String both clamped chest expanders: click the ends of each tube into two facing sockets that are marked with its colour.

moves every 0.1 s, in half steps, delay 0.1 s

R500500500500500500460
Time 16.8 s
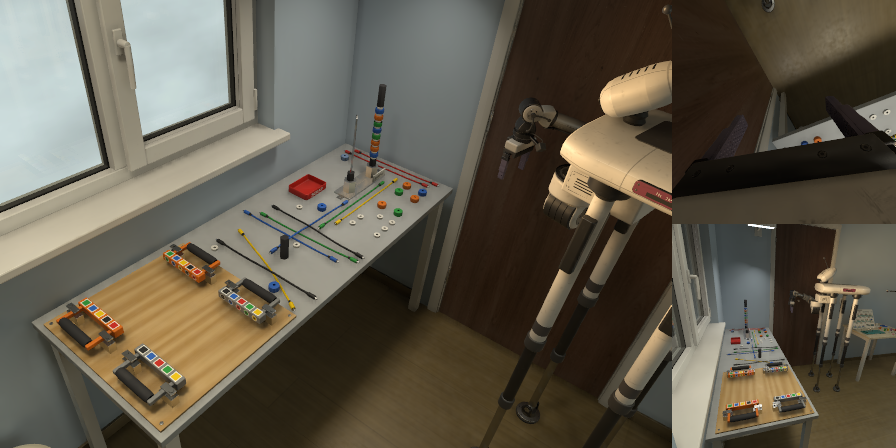C537 R670724637500600501423500436110e755690621

R500502500500508500460e502484492
R498506501500520500460e505460481
R497514505500540500500e505452477
R494520507500558500460e502460482
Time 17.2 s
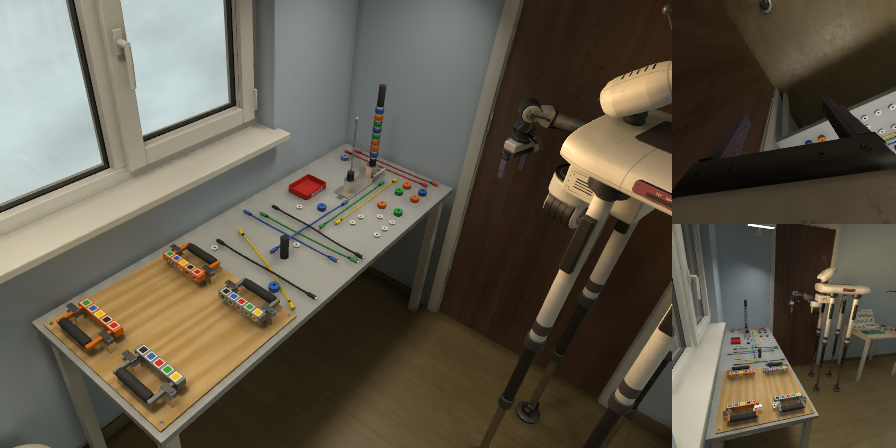C537 R669725637500600501418500443093e756687619

R494524509500570500460e499468487
R494526509500574500460e497480495
R494526509500574500460e496490501
R494526507502574500467e496488499
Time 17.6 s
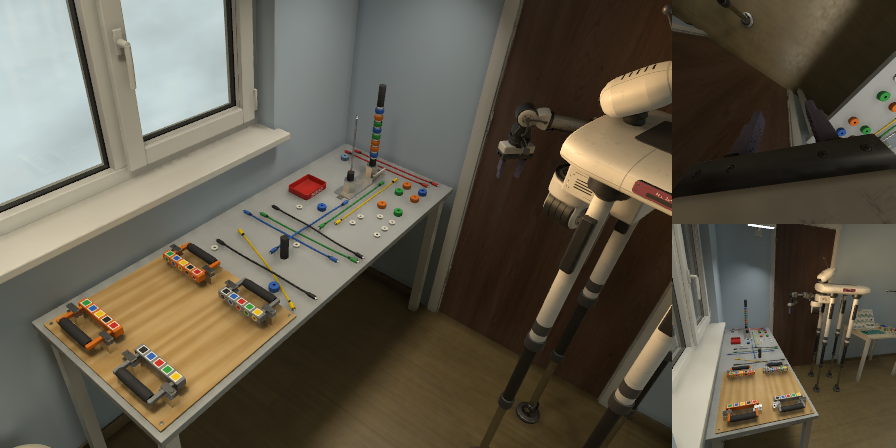C537 R668730639500600500401500488050e755680617

R494526507502576499500
R494526509500576500500
R492526508500576500500
R494526509500576500500e495494505
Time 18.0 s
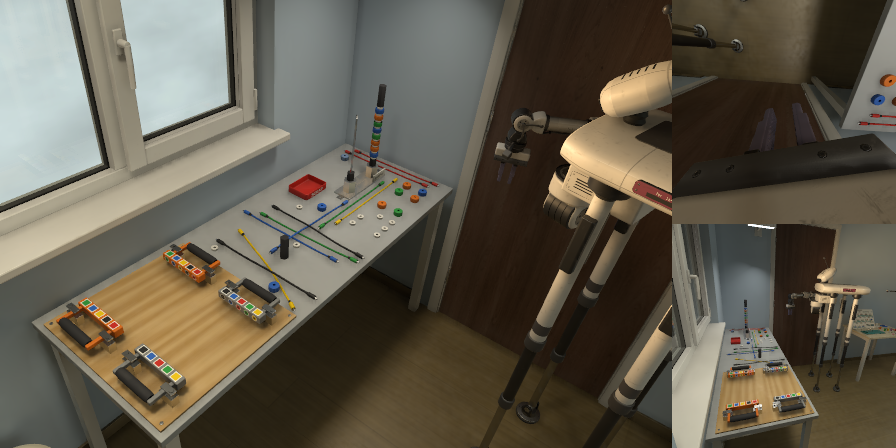C537 R667736641500600500411500546024e753675617

R494526507502576500500e494504509
R494528509500576500500e500526516
R494528509500576500500e494516515
R492526508500576500500e491500510
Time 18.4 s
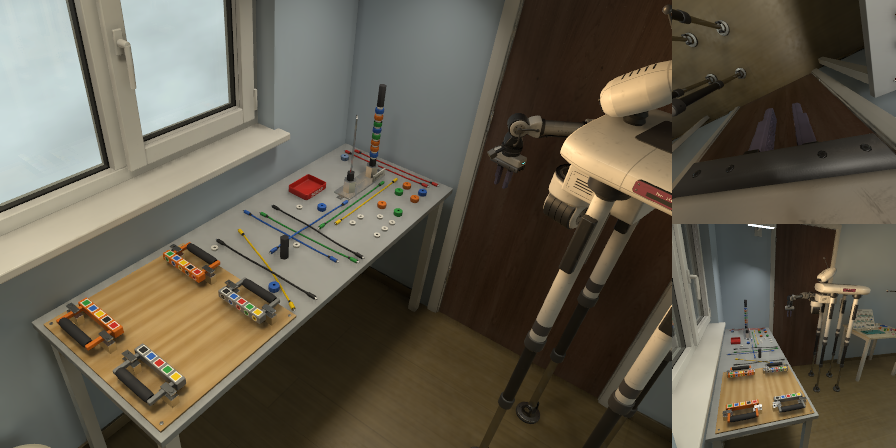C537 R666742642500600500446500584024e752678619

R494526507502576500500
R494526507502576500500e494506509
R494526509502576500500e496524516
R492526508500576500500e494516515
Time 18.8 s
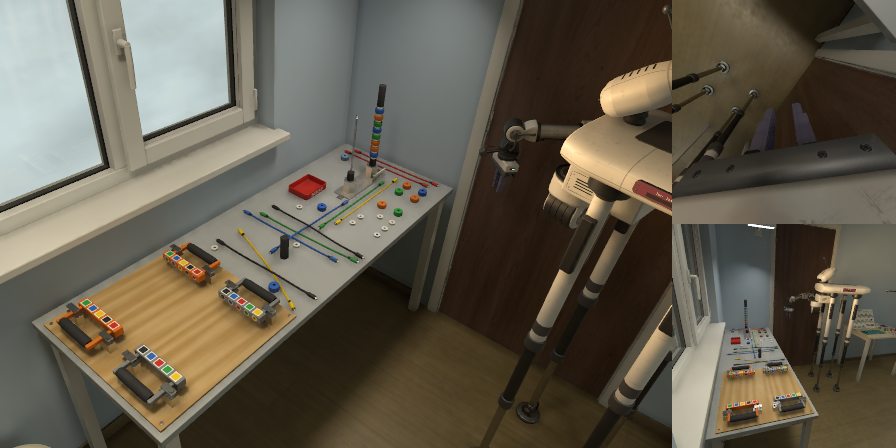C537 R664747644500600500496500600024e751679621

R494526509500576500500
R494526507500576500500
R494526509502574500500
R492526508502572500500
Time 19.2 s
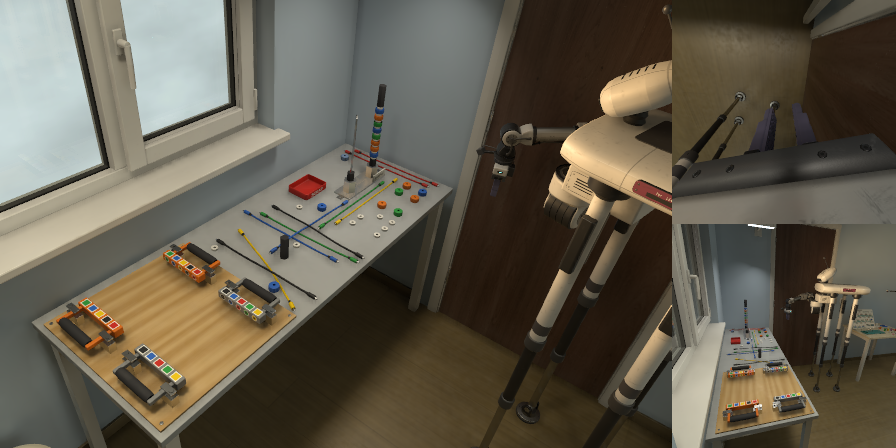C537 R663752645500600500547500588024e749677623

R494522507500562498500e491504512
R497516505500548500500e499528512
R497510503500530500500e506532510
Re503518505
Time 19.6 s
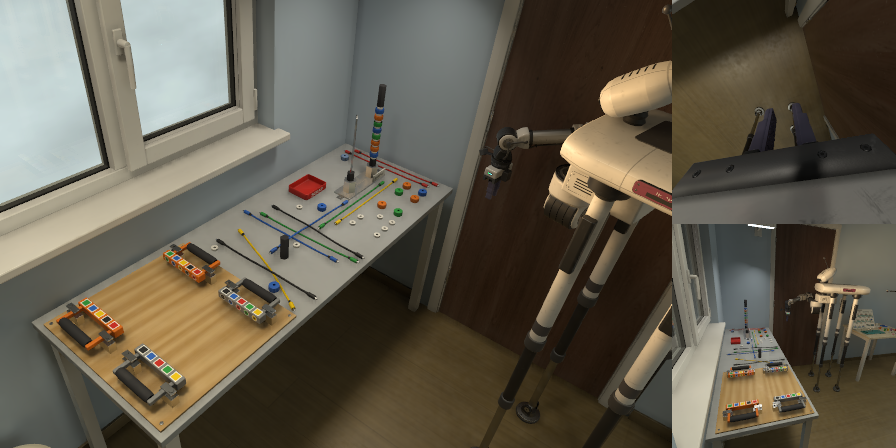C537 R662756647500600500575500567024e748681625

R500500500
hold
hold
B501500501
B510502510
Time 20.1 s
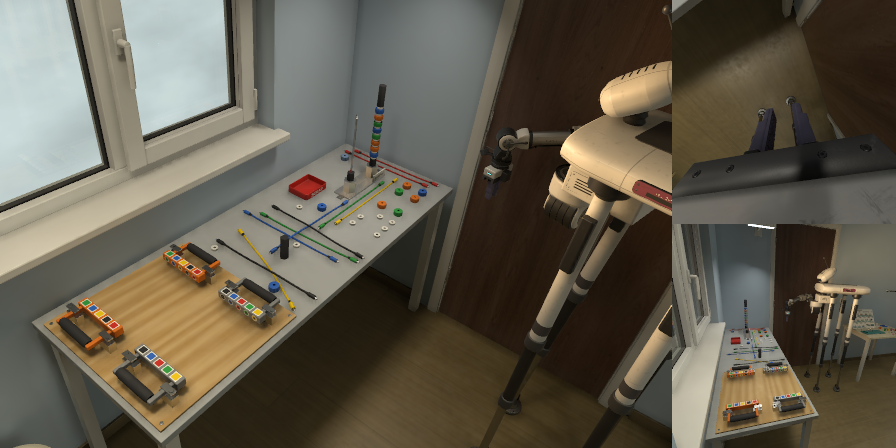C537 R662756647500600500575500566024e748681625

B525506525
B541510541
B552513552
B556514556
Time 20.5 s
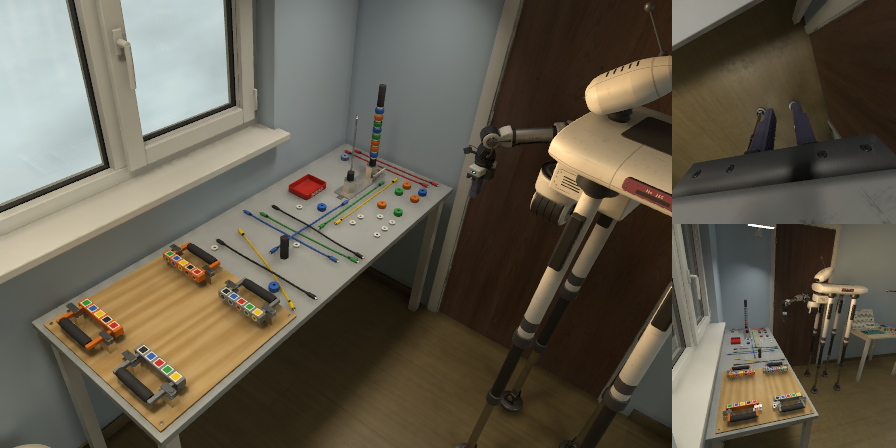C537 R643756648500600500570500572024e735681632

B552513553
B542510543
B527506528
hold
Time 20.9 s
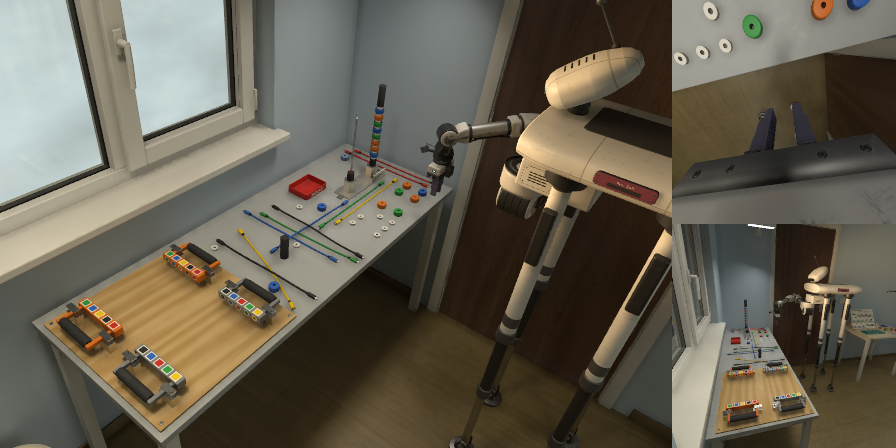C537 R607756647501600500559500581024e696681645

hold
hold
hold
hold
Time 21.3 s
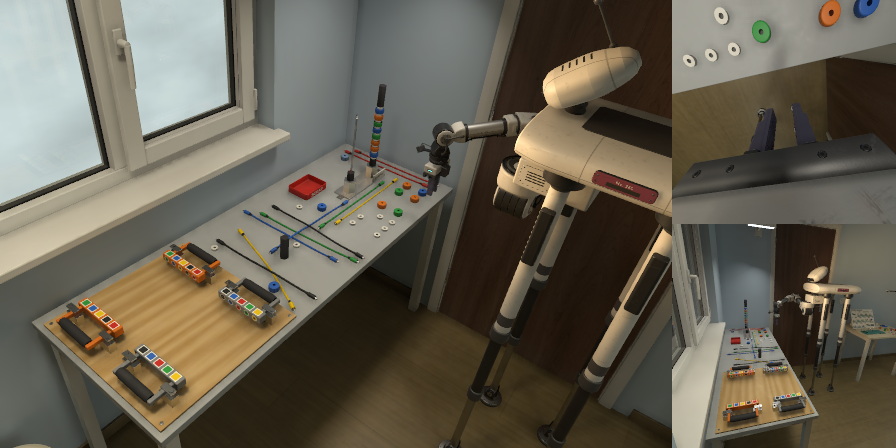C537 R607756647500600500559500581024e696681645

hold
hold
R502506519
R505512542
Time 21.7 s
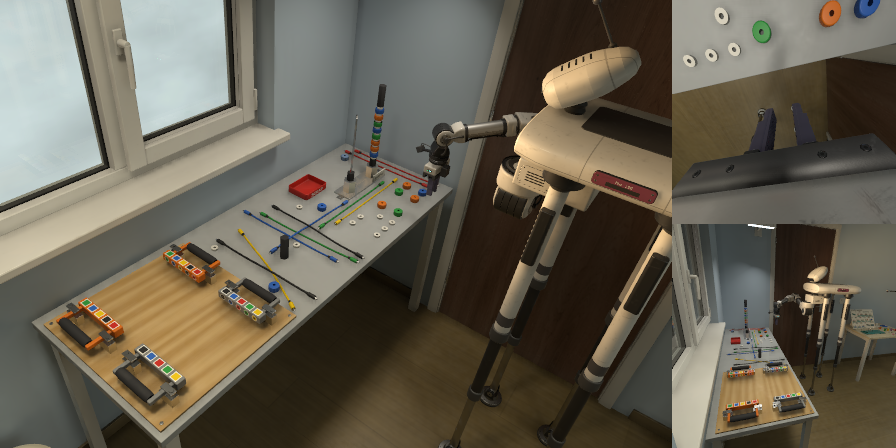C537 R607756648500600500558500581024e696681645

R509520576
R512526599
R514530614
R515532621
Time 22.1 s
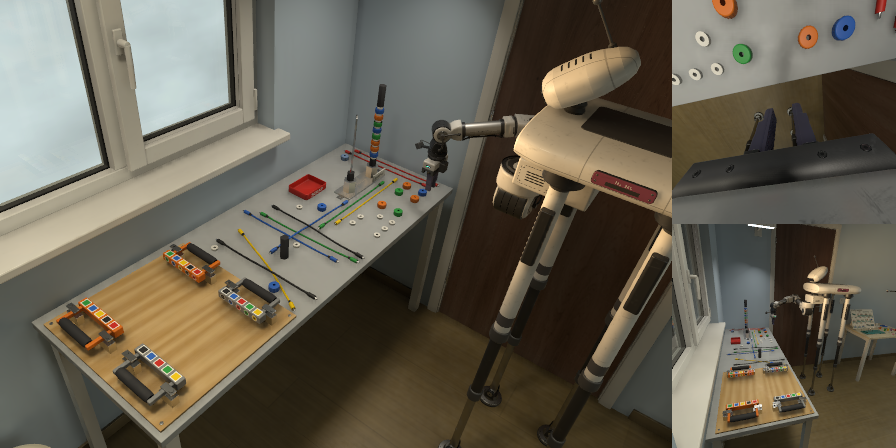C537 R609761666500600499559500581024e695686647

R515532623
R515532623
R513530622
R513530622502498500500
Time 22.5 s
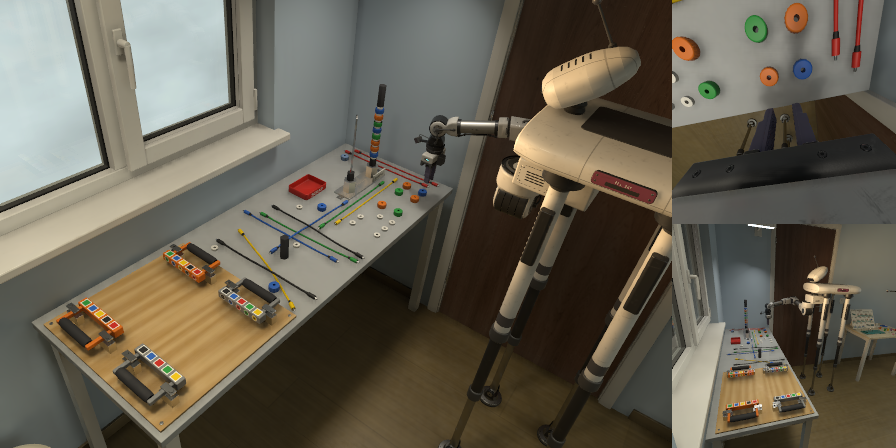C537 R612767687500600499559501581024e692691650

R514530618
R513530612
R510522591
R506516563
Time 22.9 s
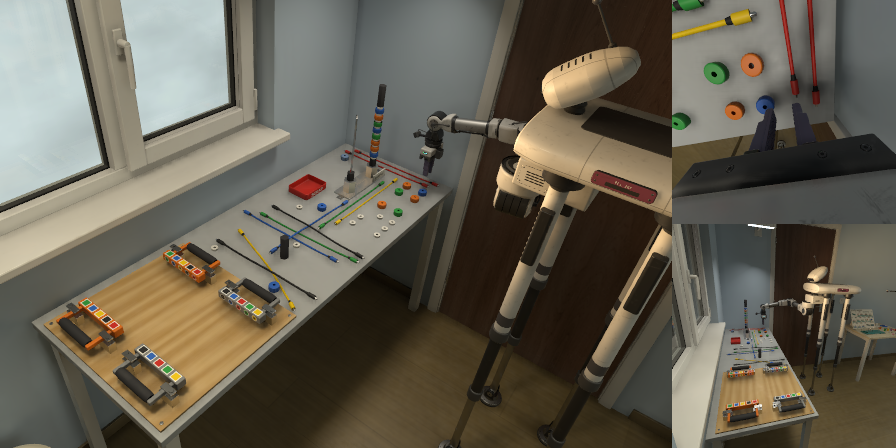C537 R614773710500600499558501581024e684697654

R501506533
hold
hold
R500500500
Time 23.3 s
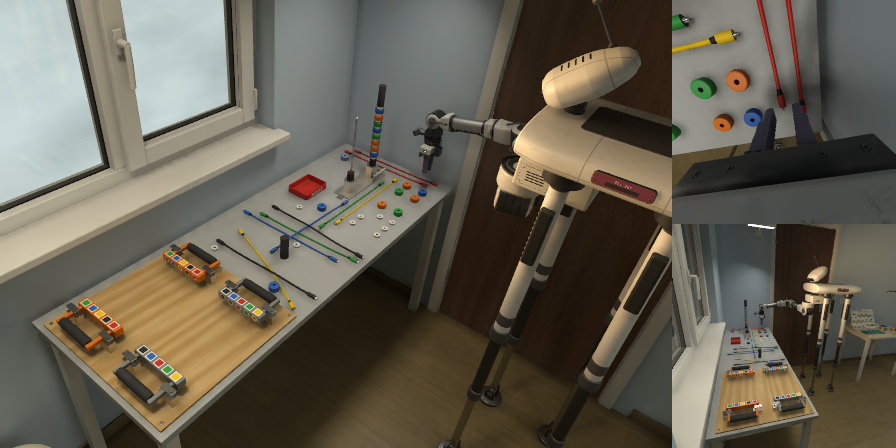C537 R615774716500600500558500582024e680700656

hold
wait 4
R499512496
R500528492500502500500
R501548488500504500500
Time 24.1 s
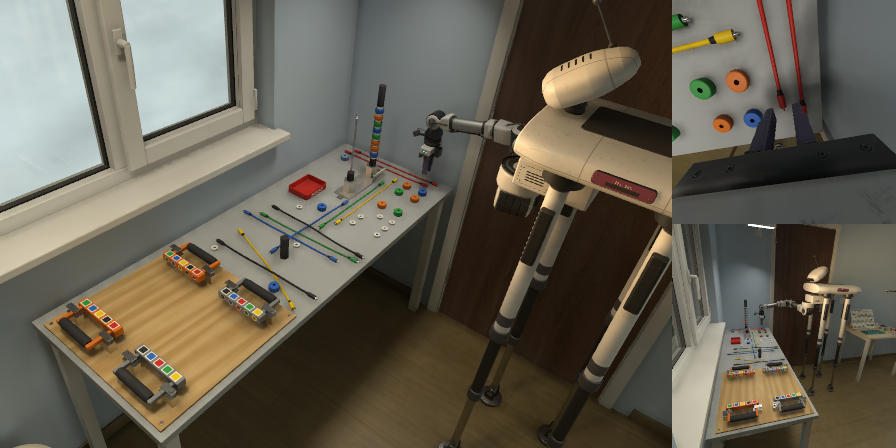C537 R615777716500600500558500581024e680701656

R502558490
R501554494
R500542498
R500522500
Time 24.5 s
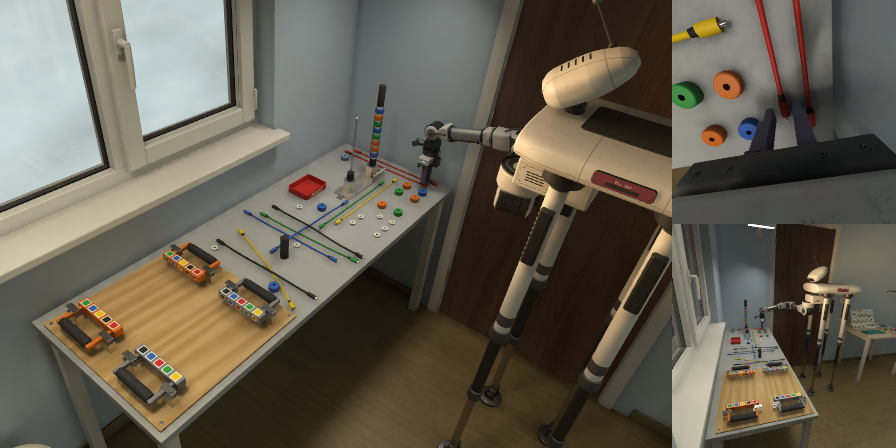C537 R615786714500600500559500580024e681705656

hold
R500500500
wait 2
R500502500
R500506500
R500508500
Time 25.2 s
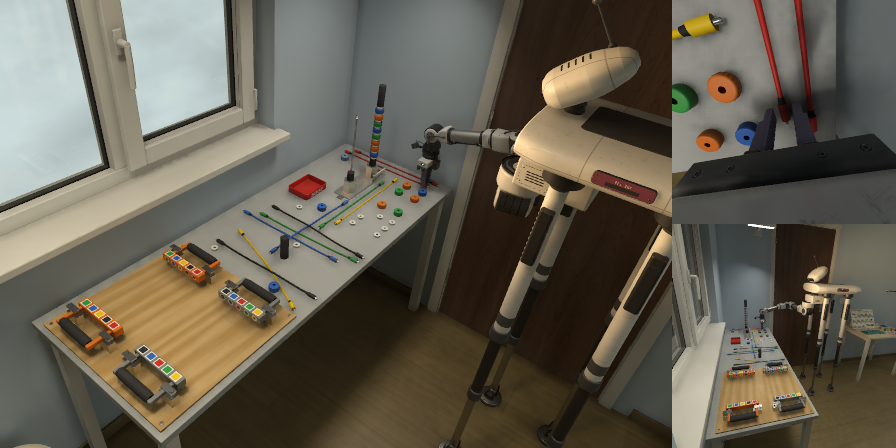C537 R615788714500600500559500580024e680707656

R500510500
R500510500
R500510500
R500510500
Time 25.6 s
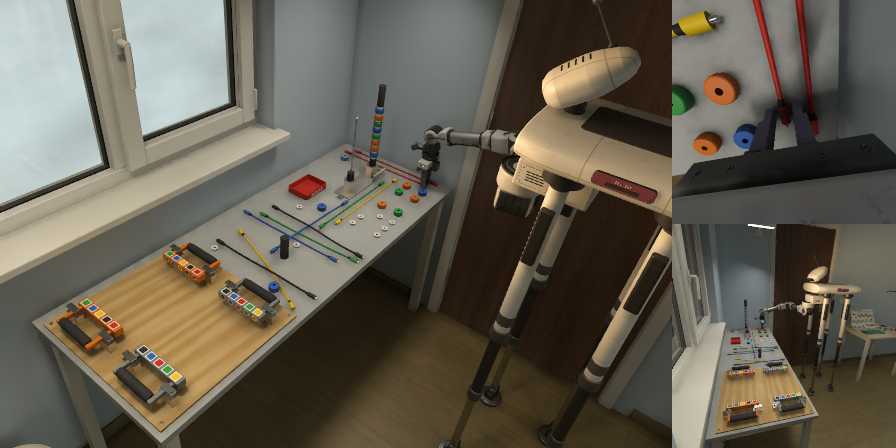C537 R615790714500600500559500580024e680708657

R500510500
R500510500
R500500500
hold
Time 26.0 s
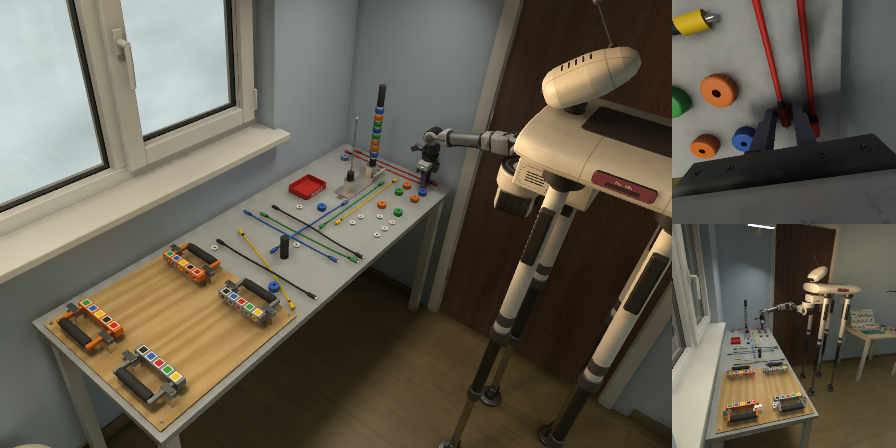C537 R615791714500600500559500580024e680708657

hold
hold
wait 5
R500500500500502500476
hold
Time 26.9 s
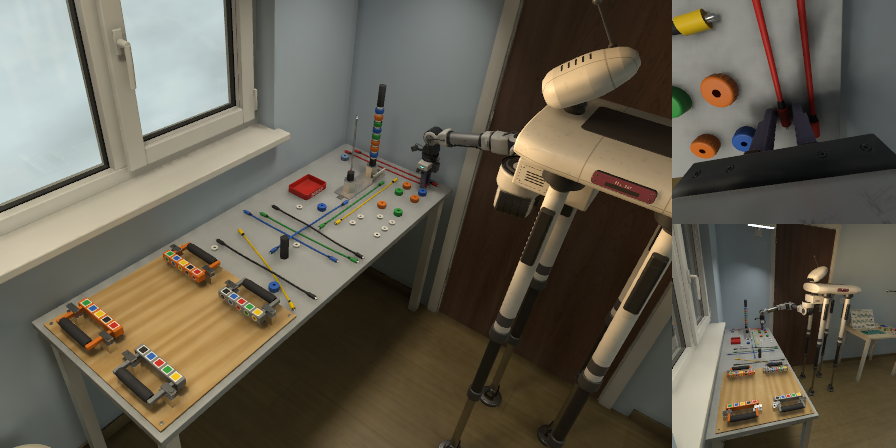C537 R615791714500600500560500580024e680708657

R500500500500500500500
hold
hold
hold
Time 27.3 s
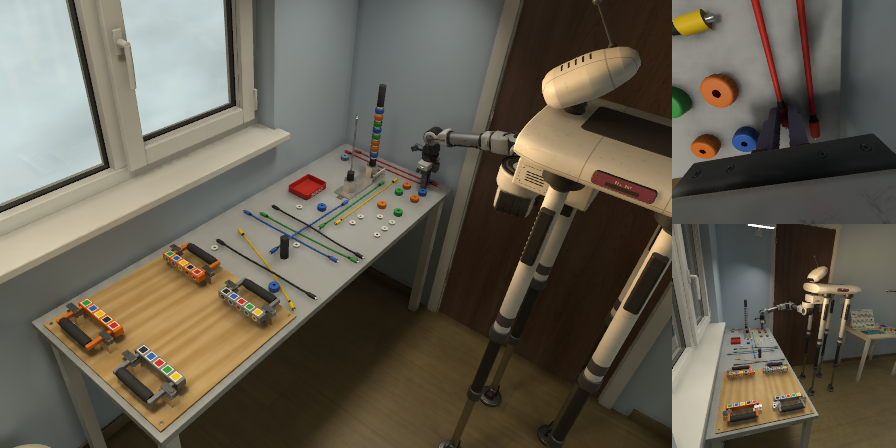C537 R615791714500600500560500580012e680708657

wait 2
R500478500
R500450500
R500410500
R500384500
R500368500
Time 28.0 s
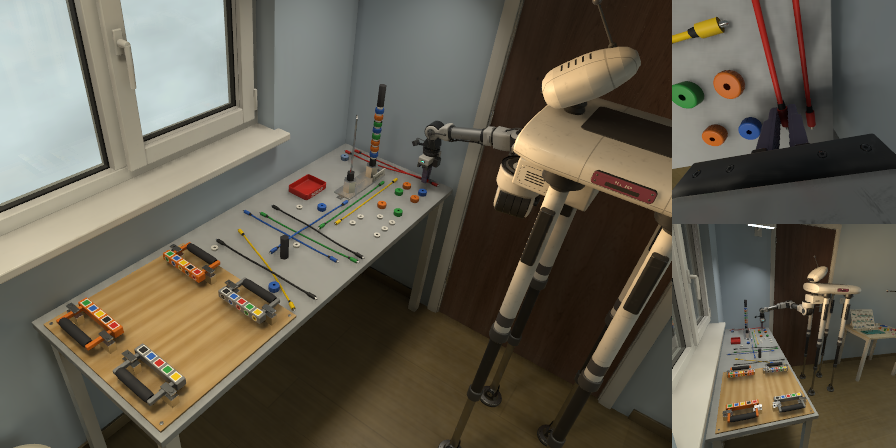C537 R615782714500600500560500580012e681703656

R500364500
R498364500
R498364500
R499364498
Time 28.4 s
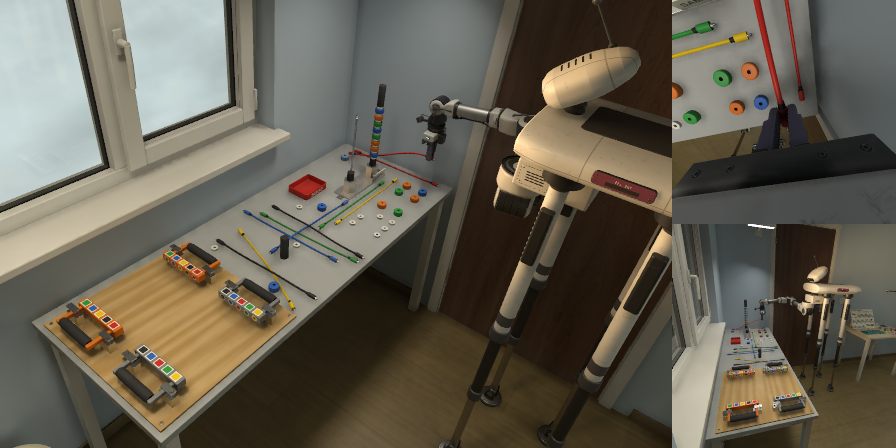C537 R615752714500600500560500580012e682686654

R500364500
R500364500
R500364500
R505364495
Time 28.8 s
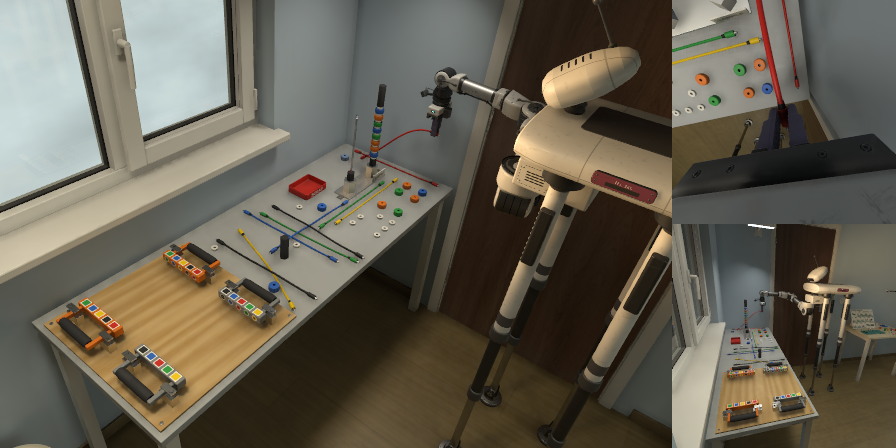C537 R615724714500600500560500580012e678674651

R515370487498500500500
R543396467e525476479
R574428445e571508476
R598464432e606520461
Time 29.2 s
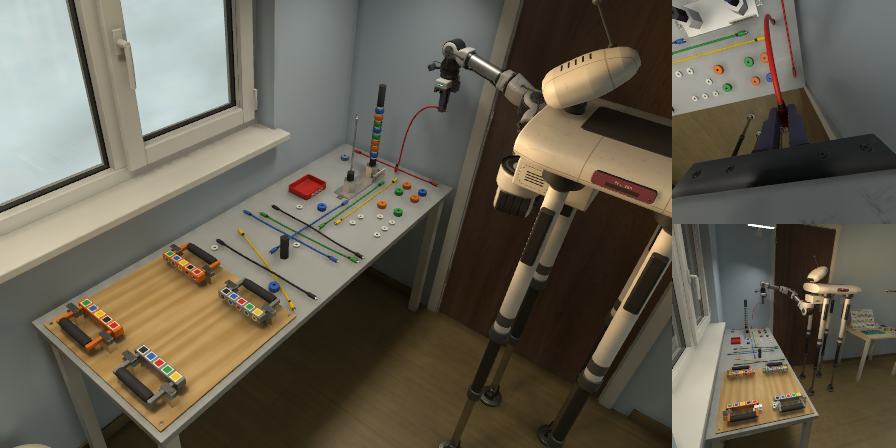C537 R620700710501600500560500580012e682668647

R601486429e609514447
R584500439
R559502456
R532504477
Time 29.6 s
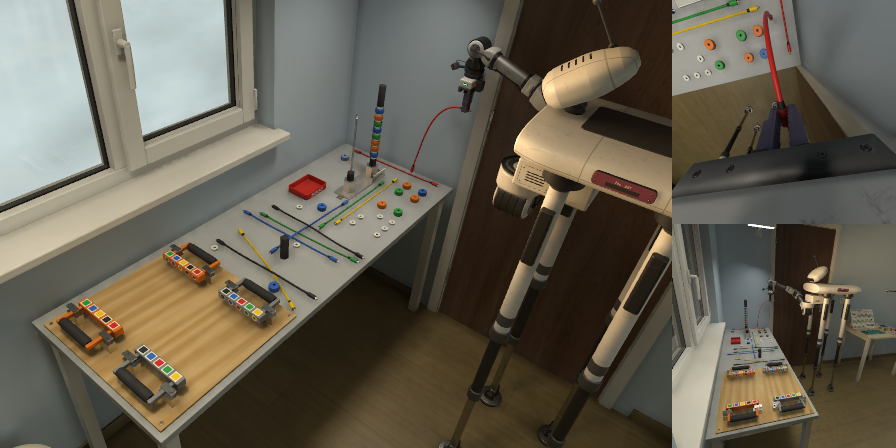C537 R637697698501600501560499580012e697669639

hold
hold
R500500500
hold
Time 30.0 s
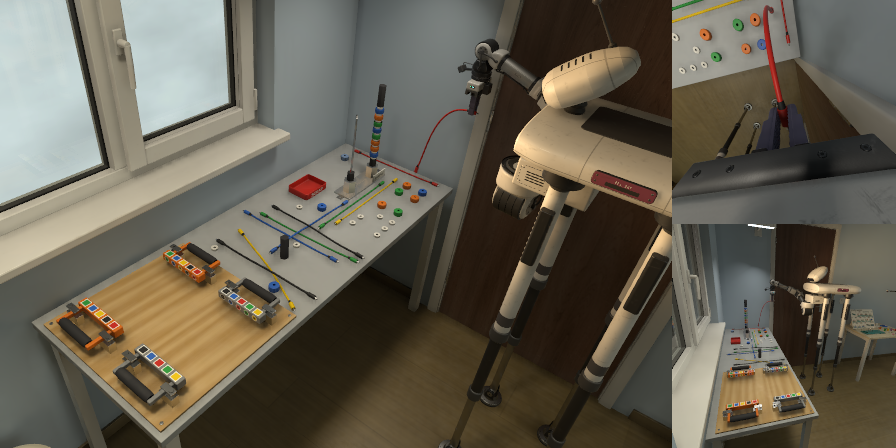C537 R641697695501600500560500580012e701670636

hold
Re501512506
R500500500500500502500e501530515
Re499542522
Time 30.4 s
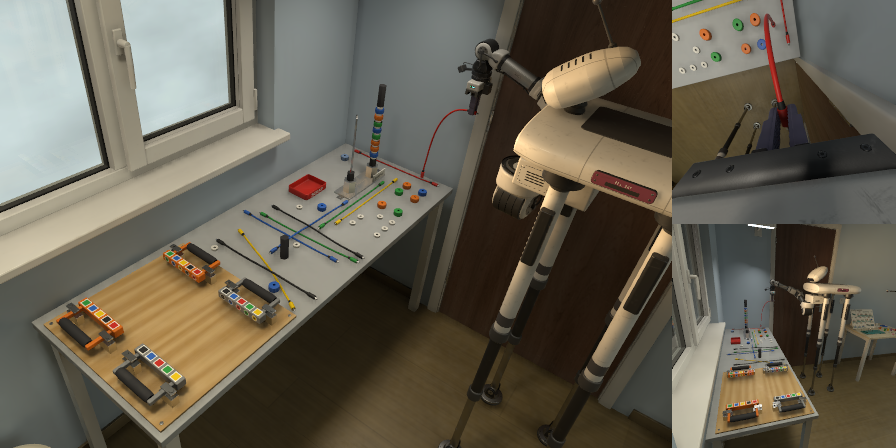C537 R641697695501600500560500580012e701670637

hold
Re498516510
R500502500
hold
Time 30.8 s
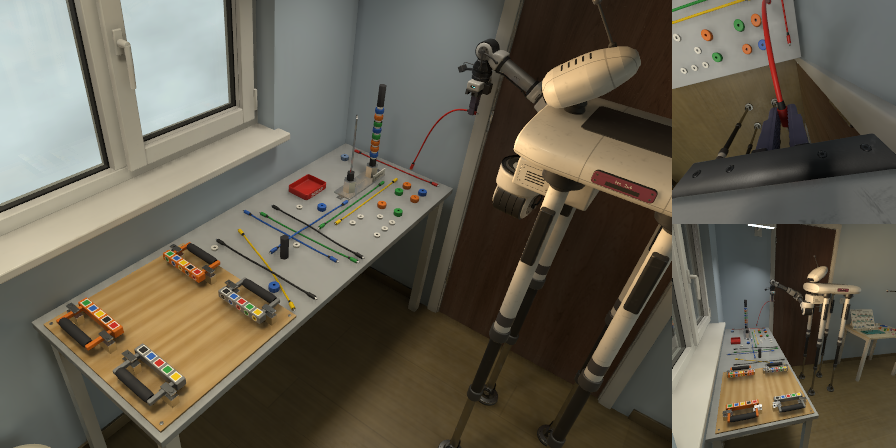C537 R641697695500600500560500580012e701677640

hold
hold
hold
B500502500
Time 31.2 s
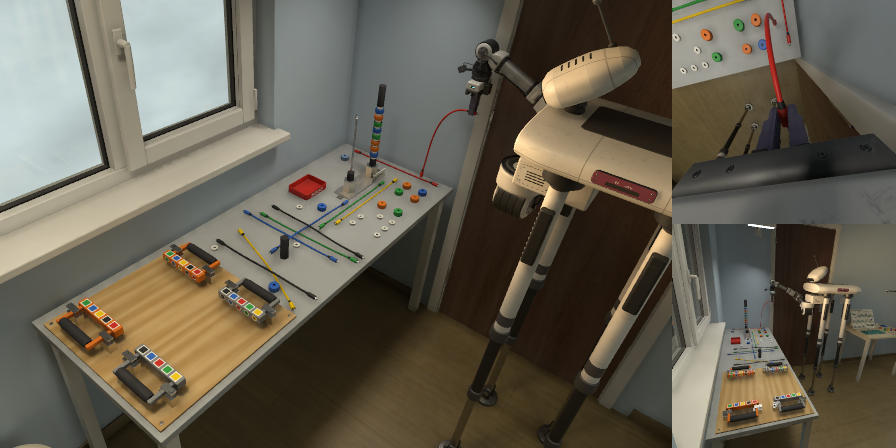C537 R641697695500600500560500580012e701677640

B501505500
B501508500
B502511500
B502514500
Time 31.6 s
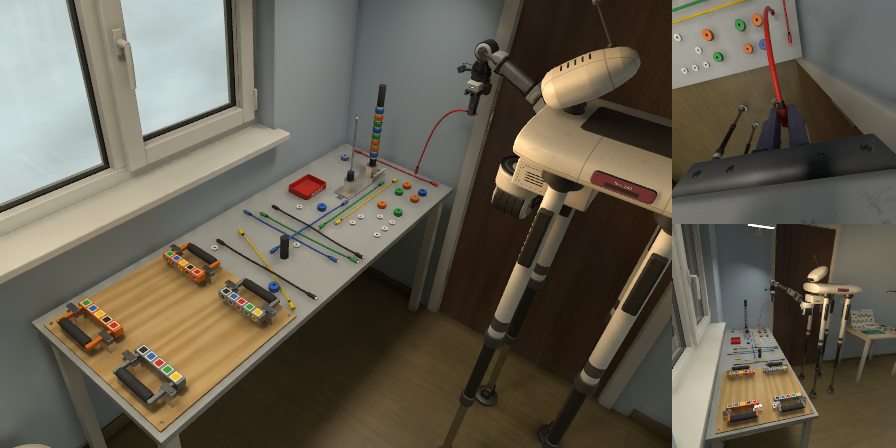C537 R640697694500600500560500580012e700677639

B503517500
B503519501
B503522501
B503525500
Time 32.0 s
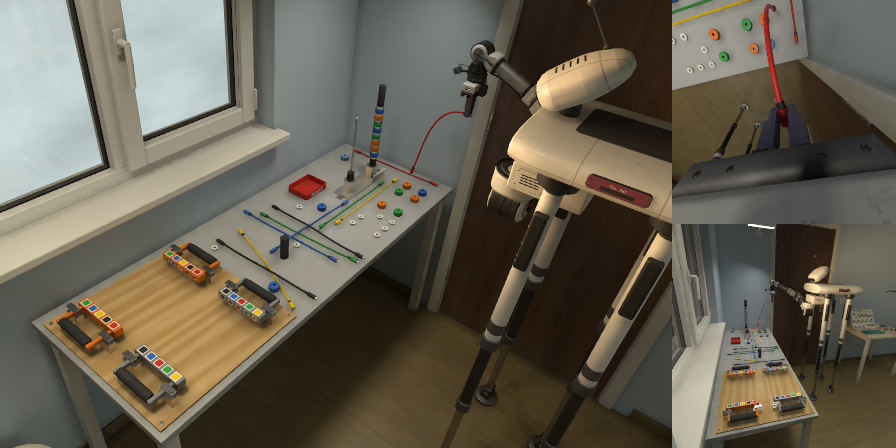C537 R634697689500600500560500580012e693677633

B504528500
B505530500
B505533501
B505535501
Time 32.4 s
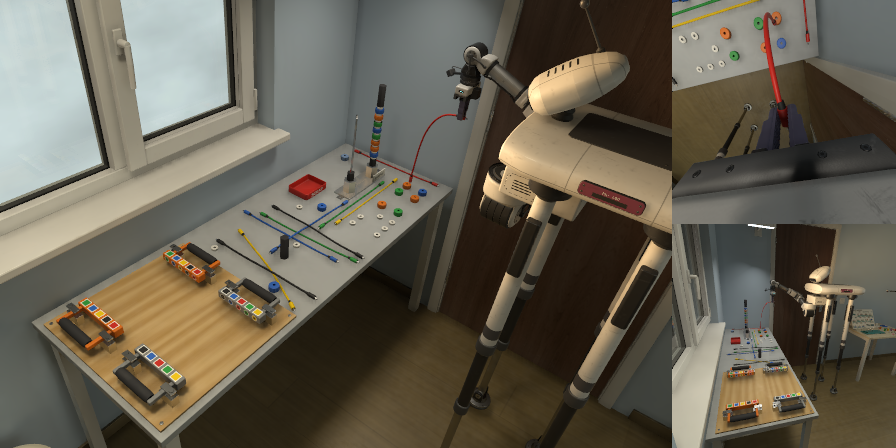C537 R627697682500600500560500580012e687677627

B505537501
B506539500
B506541500
B507543501
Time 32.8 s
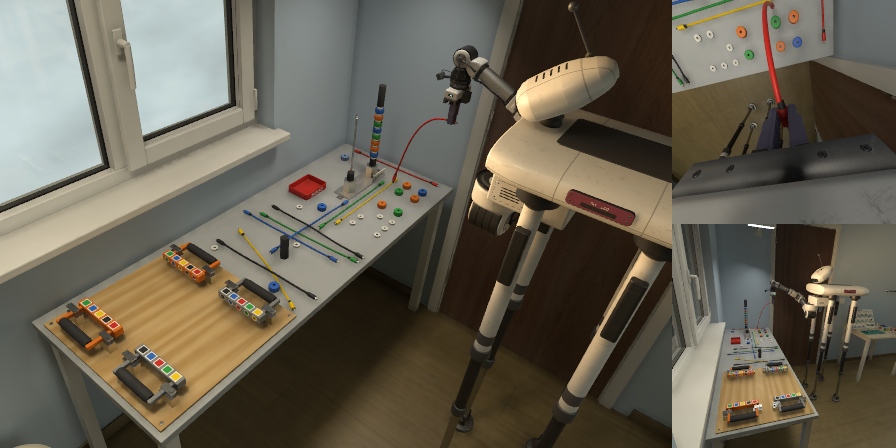C537 R615697670500600500559500580012e673677613

B507544501
B507545501
B507546500
B507547501
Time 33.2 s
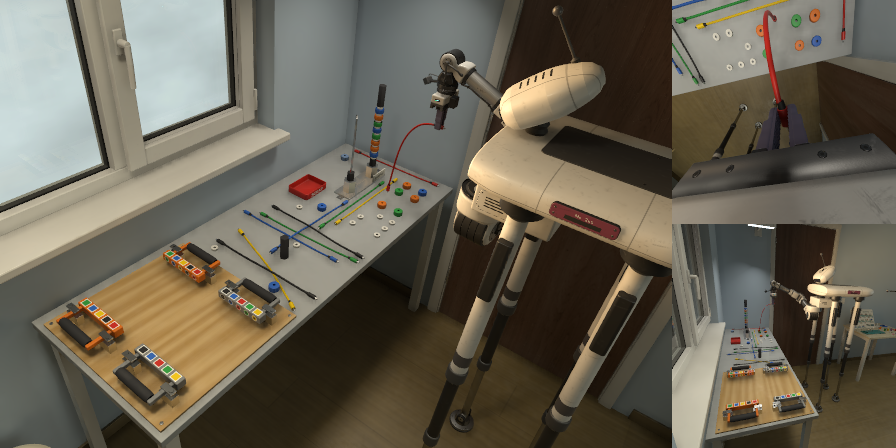C537 R601698657500600500559500581012e660677601

B507548501
B507549501
B507550500
B507550500
